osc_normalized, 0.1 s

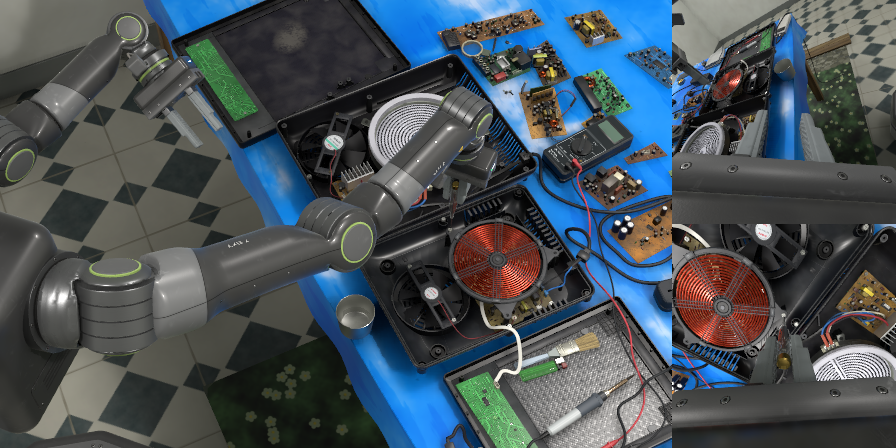R 637 -530 164, 0 0 -100, 10 100 0, 14. L 576 -108 223, -38 -80 -46, -60 59 -54, 35. Camera -436 -741 1699, 51 20 -83, 34 -94 -2

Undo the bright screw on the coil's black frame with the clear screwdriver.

[-0.004, 0.003, -0.010, 0.000, 0.000, 0.166, 1.00, -0.003, 0.003, 0.002, 0.000, 0.000, 0.000, 0.36]
